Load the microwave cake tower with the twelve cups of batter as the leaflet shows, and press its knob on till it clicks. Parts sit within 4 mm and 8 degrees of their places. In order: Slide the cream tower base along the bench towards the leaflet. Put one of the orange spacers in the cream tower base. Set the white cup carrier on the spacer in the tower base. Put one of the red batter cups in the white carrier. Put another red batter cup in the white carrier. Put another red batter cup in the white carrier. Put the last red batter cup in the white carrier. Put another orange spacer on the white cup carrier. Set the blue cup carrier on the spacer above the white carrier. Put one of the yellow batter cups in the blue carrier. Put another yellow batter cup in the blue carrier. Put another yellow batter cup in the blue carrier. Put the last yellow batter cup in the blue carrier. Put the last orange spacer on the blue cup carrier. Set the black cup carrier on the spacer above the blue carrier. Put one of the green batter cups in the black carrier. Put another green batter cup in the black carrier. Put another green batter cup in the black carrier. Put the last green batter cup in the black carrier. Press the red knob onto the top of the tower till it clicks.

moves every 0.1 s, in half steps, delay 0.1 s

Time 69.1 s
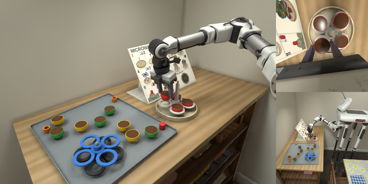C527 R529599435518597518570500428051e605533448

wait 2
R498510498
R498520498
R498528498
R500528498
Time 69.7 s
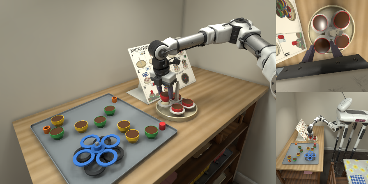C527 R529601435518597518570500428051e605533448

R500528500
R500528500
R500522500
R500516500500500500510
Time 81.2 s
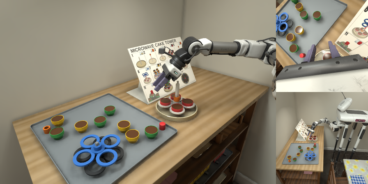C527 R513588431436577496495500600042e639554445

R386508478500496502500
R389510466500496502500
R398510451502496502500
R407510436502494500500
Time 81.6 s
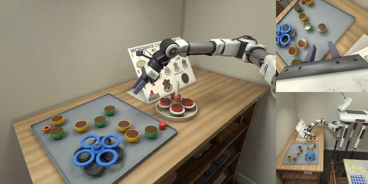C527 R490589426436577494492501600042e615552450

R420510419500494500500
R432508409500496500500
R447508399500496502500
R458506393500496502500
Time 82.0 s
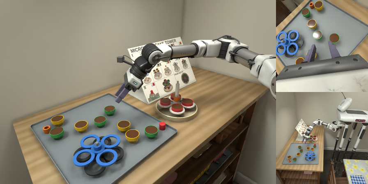C527 R473591411437577492488500599042e594551449

R472508386500494500500
R478506385
R480508385500496500500
R480508387500496502500
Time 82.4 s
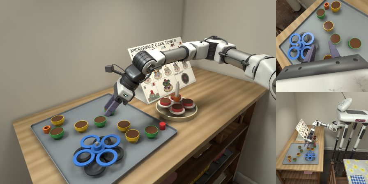C527 R466592388437577490485500599042e578550445

R482512391500496502500
R485514403500496500500
R489516431
R493514460500498500500
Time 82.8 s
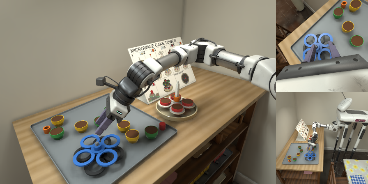C527 R463595367437577489482500598042e562551438

R499508482
R499504492
hold
hold
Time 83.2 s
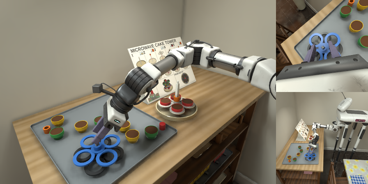C527 R462597361437577488481500598042e558552436

hold
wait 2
R500510500
R500522500
R500532500
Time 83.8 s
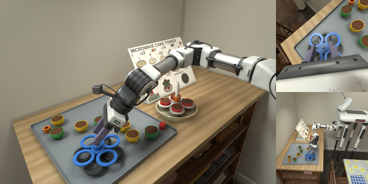C527 R462598361437577488481500598042e558552436

R500536500
R500532500e500514500
R500526500500500500478e500510500
R500516500e500504500
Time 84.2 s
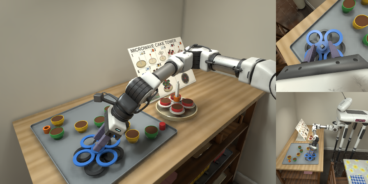C527 R462605361437577488481500598042e558556436

R500508500
hold
R500502500
hold
R500502500500500500492
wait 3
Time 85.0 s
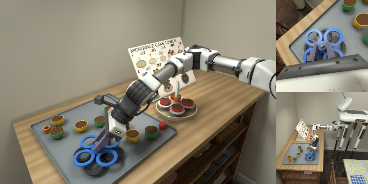C527 R462606361436576488481500598026e558557436

R500490500
R500474500
R500448502
R502430504
R519420519
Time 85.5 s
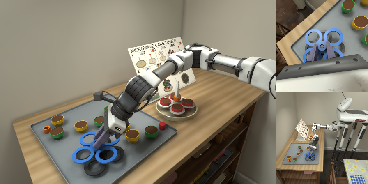C527 R462601361437576488481500598026e558554436

R539420537
R558430554500502500500
R569444563
R575458569500502500500
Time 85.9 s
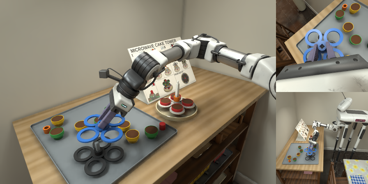C527 R469586367436576488482500598026e567546441

R579464571500502500500
R581470573500504500500
R581472575
R581476575
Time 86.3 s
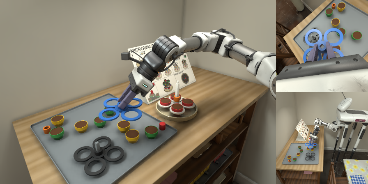C527 R484578382436576490484500599026e589543448

R581480575498502498500
R581482575498504498500
R581484577
R583484576500502500500
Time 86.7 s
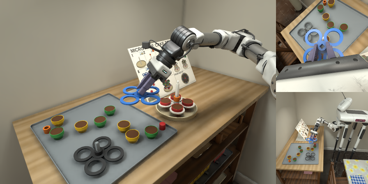C527 R501573397436576490485500599026e613546450

R583486576500502500500
R583488576500504500500
R583490576
R583494576500504500500
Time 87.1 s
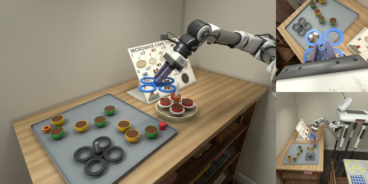C527 R518570412436576492487500599026e637552446

R581498575
R577506571
R568514561500502498500
R545518541
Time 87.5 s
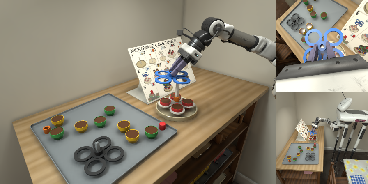C527 R534570427436576493489500599026e655560437

R523518520
R509514507
R502510504
R500504502
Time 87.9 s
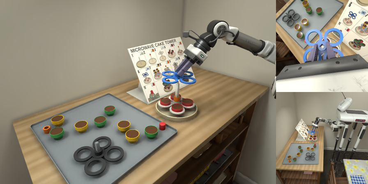C527 R540573432436577493489500599026e661564433

hold
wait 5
R502510500
R502518502
R500522502
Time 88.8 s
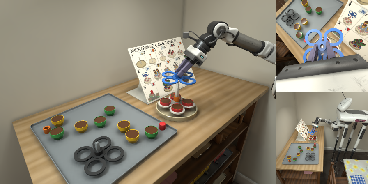C527 R540574433436577493489500599026e661565432

R500520500
R500522498
R500522500
R500524500
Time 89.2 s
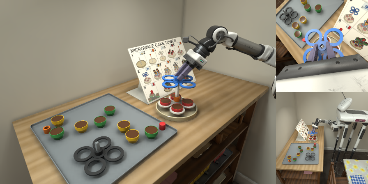C527 R541579433436577493490500599026e662568431

R500530500
R500542500
R500554500
R500556500e505538486
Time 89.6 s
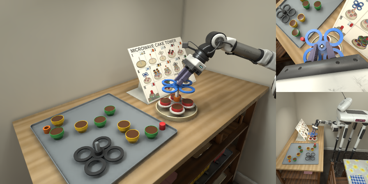C527 R540585433436577493489500599026e663572430

R500552500e505538486
R500538500
R500522500500500500511
R500510500
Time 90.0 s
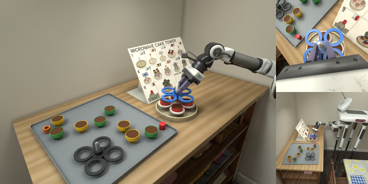C527 R540596433436577493490500599026e663579427

hold
hold
hold
hold
R498488498500500500528
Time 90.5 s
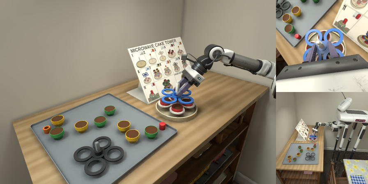C527 R540597433436576493490500599037e664580427

R490474497
R463462493500502500500
R435460490
R409466484
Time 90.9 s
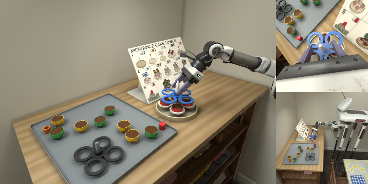C527 R538592432436577493490500600065e661576430

R396478481500502500500
R388488480
R388496480502502500500
R388502480502502500500
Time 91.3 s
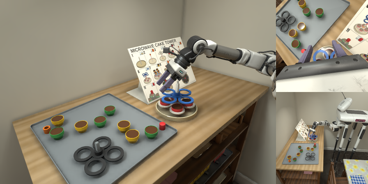C527 R518587429436577494491500600065e641568443

R388504482
R388508482500502500500
R388510482500504500500
R390512480
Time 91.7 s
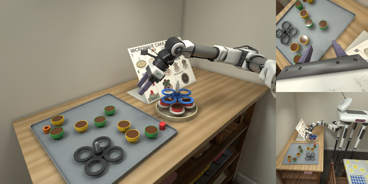C527 R495588425437577495492500600065e617564450

R390512482500502500500
R390516482500502500500
R388516482
R390516482502504500500
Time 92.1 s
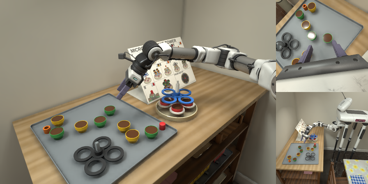C527 R472590420437578496494501600065e594562449

R390516482
R390518482
R391518484500502500500
R391518484
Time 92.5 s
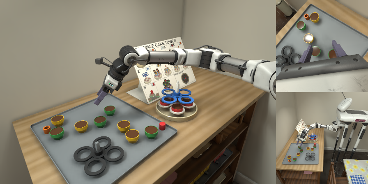C527 R450593416437578497495500600065e572561443

R391518484502504500500
R391520484
R391520484502502500500
R397520485502502500500
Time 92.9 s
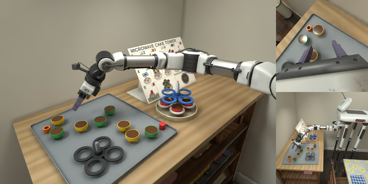C527 R428596412438578498497500600065e552560431

R409520488
R437518492500502500500
R466516498
R484512503
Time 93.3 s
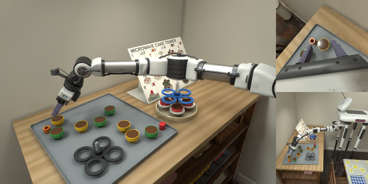C527 R409600408438579498498500600065e536560415

R492506503
R496502500
hold
hold
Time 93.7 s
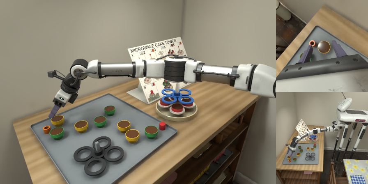C527 R407601408438579498498501600065e533560412

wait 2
R498512500
R498526502
R498538502
R498540502
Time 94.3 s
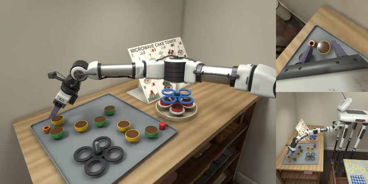C527 R407603409438579499498500600065e533561411

R498536500
R500528500502500500481
R500518500
R500510500500500500500
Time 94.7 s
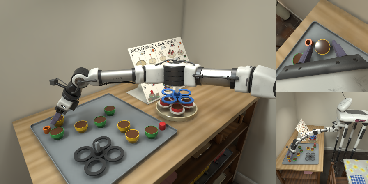C527 R406611409438579499498500600065e533565410

hold
hold
hold
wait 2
R502486500
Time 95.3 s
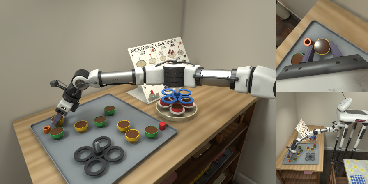C527 R406612409438579499498500600051e533565410

R506470502
R520442505500498500500
R539426509500496500500
R561416514500494500500
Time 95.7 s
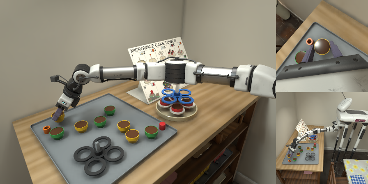C527 R409604409438579499498500600051e535563413

R577422517498492500500
R590430520498492500500
R596438521498490498500
R600444521500490498500e585490562
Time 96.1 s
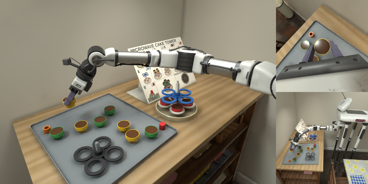C527 R425589413438578496493500600051e548557428

R602448521500490498500
R604454523500488500500
R606456525498488500500
R608458523498488498500
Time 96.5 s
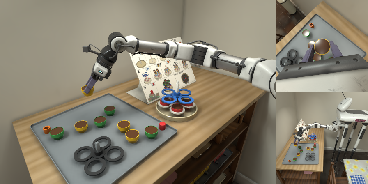C527 R446579418438578492485499599051e565555440

R608460523498490498500
R608462523500490498500
R608464523500488500500
R610466522500488500500
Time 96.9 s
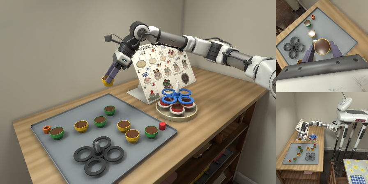C527 R467571422440579487479499598051e584554448

R610466524498488500500
R612470524498488498500
R612472524498488498500e586520502
R612474524500488498500e590524498
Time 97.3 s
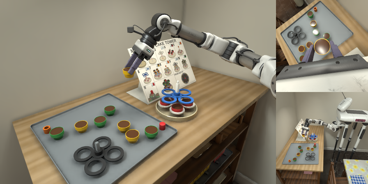C527 R490565427441579482471500596051e604555451

R612478524500488500500e588520492
R612482524500488500500e591520488
R614490524498488498500
R616500524498488498500
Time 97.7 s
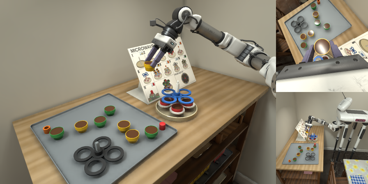C527 R512561432442579478463499593051e622560449

R614506524500488500500
R612520522500490500500
R608536523500490498500
R596560521498490498500
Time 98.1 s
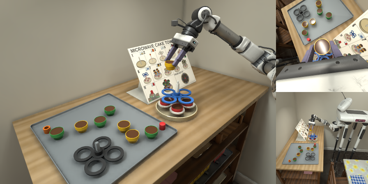C527 R535563437444579474457499590051e640567444

R579578519498490498500
R555590510
R534590506500496500500
R516568503
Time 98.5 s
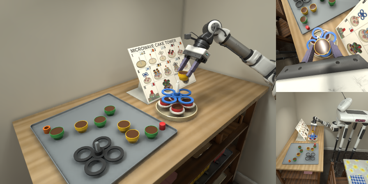C527 R549579440446579470452500588051e652581435

R506542502
R502520500
R500510500
R500504502
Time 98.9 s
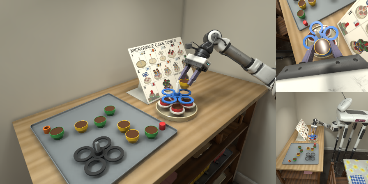C527 R551587440446578470452500588051e654588430

hold
R500500500
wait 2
R500508500
R500520500
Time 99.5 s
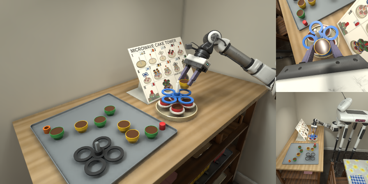C527 R551588441446578470452500588051e654589430

R500528500
R500530500
R500530500
R500530498
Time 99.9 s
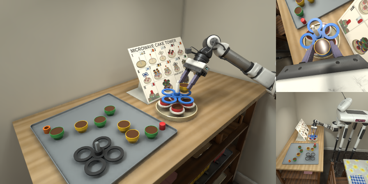C527 R551593441446578470452500588051e655592428

R500524498
R500516500502500500510
R500508500
hold
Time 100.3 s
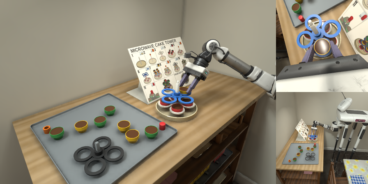C527 R550598441446579470452500588051e655595426

hold
hold
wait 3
R500486500
R496468496500502498500
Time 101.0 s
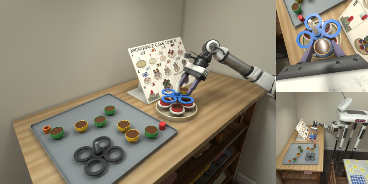C527 R550598441446579470452500588061e655595426

R483446485502504494500
R466434468505508490505
R446444448509512483500e454428557
R431466433510516477500
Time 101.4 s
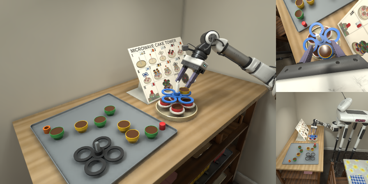C527 R546587436449582475455500589061e653587432

R421490425510518475500
R418506421510518473500
R420516421510518473500
R422524421508518473500
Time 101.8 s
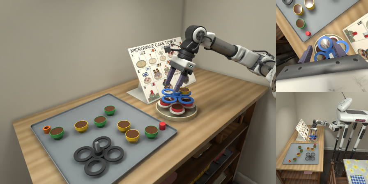C527 R530585421463592487467500594066e636570445

R424530421508518473500
R424532421506518474500
R425532423506518474500
R425534423504518474500e342470483
